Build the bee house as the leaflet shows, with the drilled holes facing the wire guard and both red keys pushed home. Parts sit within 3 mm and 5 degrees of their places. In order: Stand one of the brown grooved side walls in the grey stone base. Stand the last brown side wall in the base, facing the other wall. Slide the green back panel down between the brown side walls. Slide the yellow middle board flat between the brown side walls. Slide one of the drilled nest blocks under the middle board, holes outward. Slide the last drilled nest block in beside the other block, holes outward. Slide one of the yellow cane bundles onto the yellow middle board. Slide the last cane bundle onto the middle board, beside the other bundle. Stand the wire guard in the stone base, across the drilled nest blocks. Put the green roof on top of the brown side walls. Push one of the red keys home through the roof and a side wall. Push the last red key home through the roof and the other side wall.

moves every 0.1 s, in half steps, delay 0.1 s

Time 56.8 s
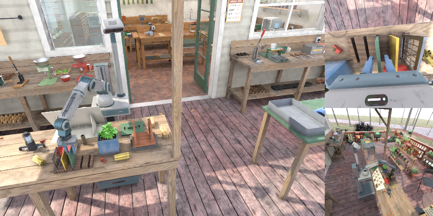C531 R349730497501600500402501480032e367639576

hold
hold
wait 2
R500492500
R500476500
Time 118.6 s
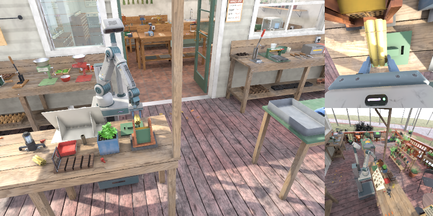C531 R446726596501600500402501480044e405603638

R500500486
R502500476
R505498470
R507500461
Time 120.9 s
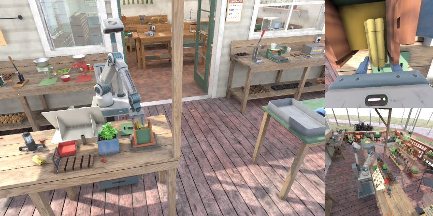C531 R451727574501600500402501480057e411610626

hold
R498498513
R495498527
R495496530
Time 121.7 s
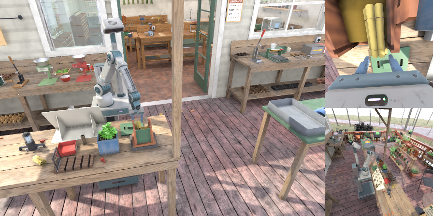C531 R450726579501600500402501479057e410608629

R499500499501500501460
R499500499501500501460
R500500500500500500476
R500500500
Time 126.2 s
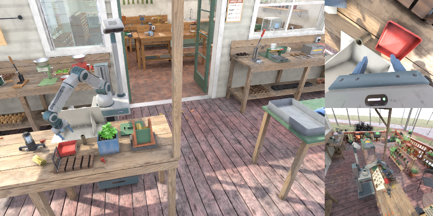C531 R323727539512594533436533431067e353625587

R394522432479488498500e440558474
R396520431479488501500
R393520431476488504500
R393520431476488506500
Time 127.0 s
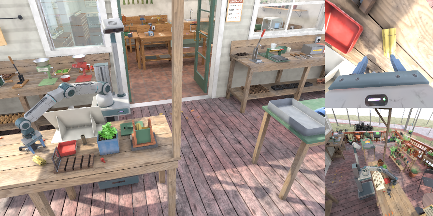C531 R280735511506600506448508415067e326653578

R468530472
R489522486
R500514494
hold
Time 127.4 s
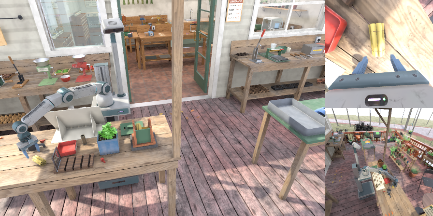C531 R274741507502600500450501413067e321662577

R501498499499500501500
R500498500
hold
hold
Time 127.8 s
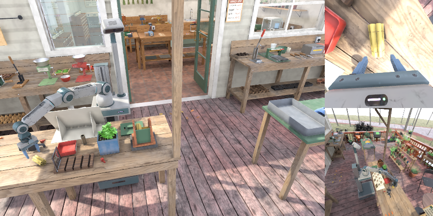C531 R274741507502600499450500413067e321662577

R500508500
R501516501
R501530501500502500500
R501536501
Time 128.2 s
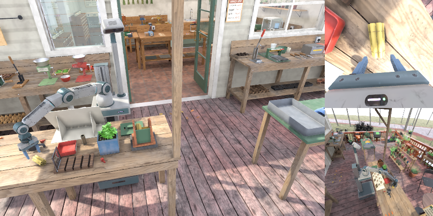C531 R274744507502600499450500413067e321663577

R501542501
R501542501
R501534501500502500500
R500522500
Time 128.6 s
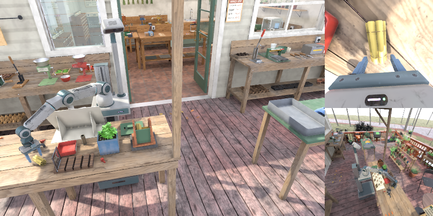C531 R274752507502600499449500414067e321666576

R500510500
R500504500
hold
R500500500500500500460
R500500500500500500460
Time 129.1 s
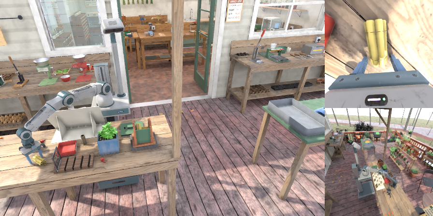C531 R274754507502600499448500414067e320668576

R500500500500500500460
R500498500500500500460
R500496500500500500490
R500480500500500500490
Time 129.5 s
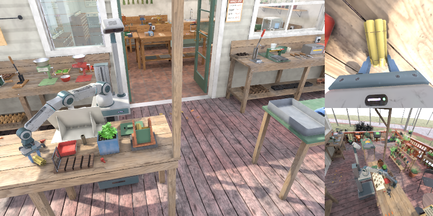C531 R274754507502600499448500414044e320668576

R500464500500500500490
R500470500
R501488501
hold
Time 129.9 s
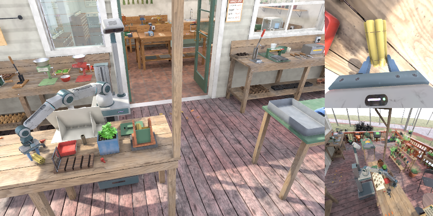C531 R274749507502600499448500414044e321665577

R500498500
hold
hold
R504484502501500499500
R511462506
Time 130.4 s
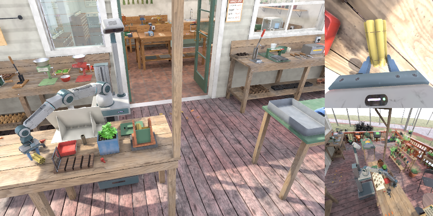C531 R274749507502600499449500414044e321665577

R527430513503502497500
R543410522506504494500
R561400530510506493500e546412514
R573402536511508495500
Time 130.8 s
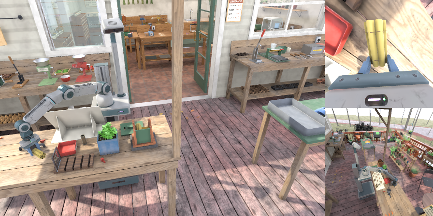C531 R279737510504600501448503415044e324654579

R587408536511510495500
R592412539509510495500
R597418541507510496500
R601422539507510499500
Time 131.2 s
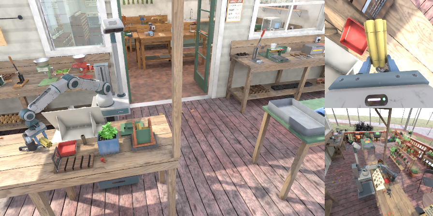C531 R296718517507599508443511419044e336635584

R604428539508512500500
R605432538507512502500
R605438541504512502500
R609440542503512503500
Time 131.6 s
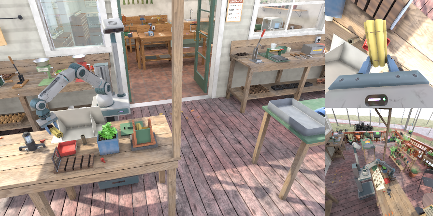C531 R316703526508599512437514424044e349619593

R611446544501514504500
R611450544500514506500
R609456545498514507500
R611460547497514506500
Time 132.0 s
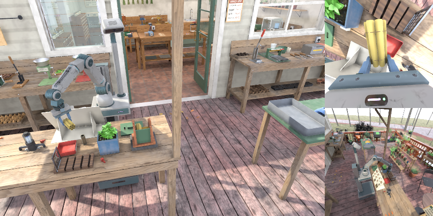C531 R338692535506599512429512430044e361606607

R615466548494516506500
R615472551494516506500
R615478554493516504500
R613484555491514505500
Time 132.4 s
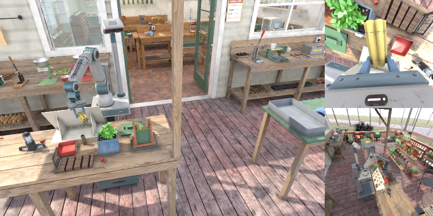C531 R361685546502600508422506438044e369598623

R612492557490514504500
R613498558490516501500
R612506562490516498500
R610514564490516498500
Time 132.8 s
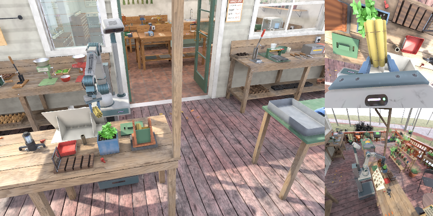C531 R384684558499600501415500447044e371593638

R607524566493516498500
R606530568494516497500
R603538568496514496500
R600544571497514494500
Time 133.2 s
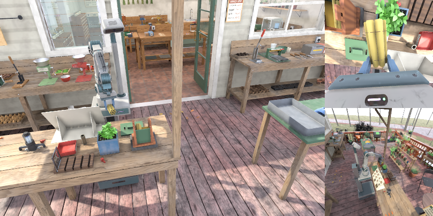C531 R405688572499600495410497457044e371592646

R596552572499512496500
R594558570500512497500
R592564567504512499500
R590568566504512499500
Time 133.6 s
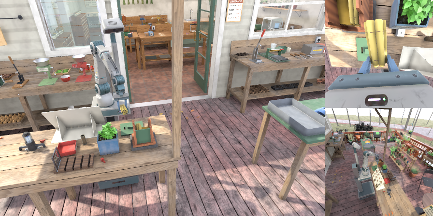C531 R425698587501600494406499465044e376592646

R589572562504512499500
R589574556504512499500e580526471
R590574539506512500500
R587570522506510500500
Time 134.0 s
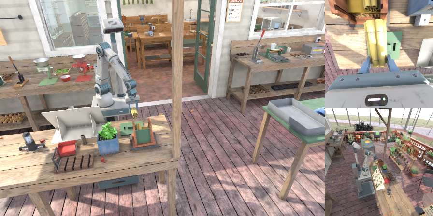C531 R443713600500600497404499473044e389596639

R569556498504508499500
R549540481
R525522477
R510510482
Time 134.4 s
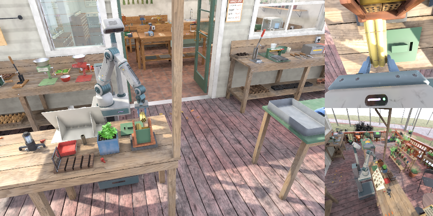C531 R457725601500600500402500479044e405604633

R500502489
hold
hold
hold
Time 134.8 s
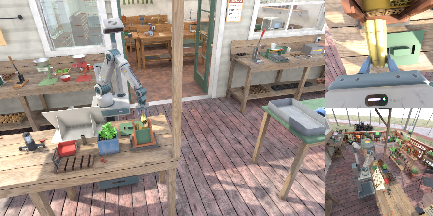C531 R459726599500600500402500479044e406606631

R500500494
R502500487
R503500477
R504500469500500497500
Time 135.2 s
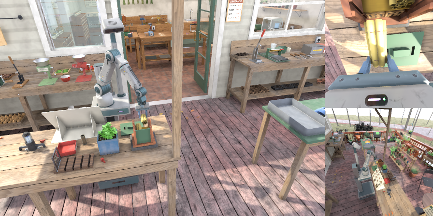C531 R459726597500600500402500479044e407606630

R505500462
R507500455
R508500448
R510500444
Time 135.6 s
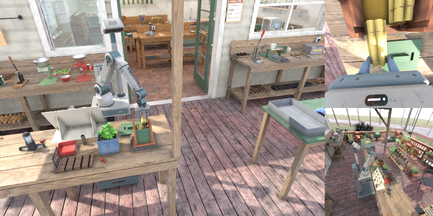C531 R461726589501600500402502479044e407608626

R509502445
R510502452
R507504466
R505504479
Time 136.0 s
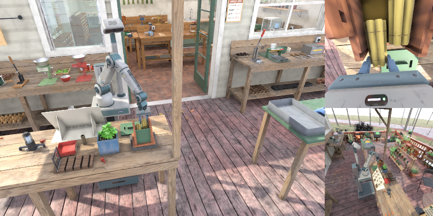C531 R463727578502600500402502479044e409612621

hold
hold
hold
R500502500501500501513
hold
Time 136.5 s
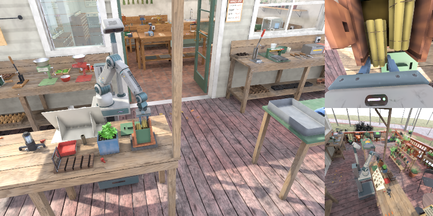C531 R463727577502600500402502479044e410613619

hold
hold
hold
hold
R497498514
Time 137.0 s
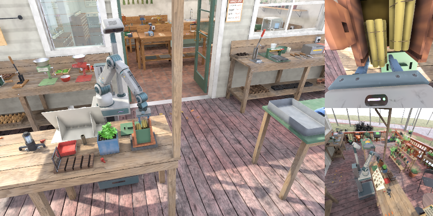C531 R463727577501600501402501479057e410613619

R495496527
R495492530
R495492524499502501500
R498494513
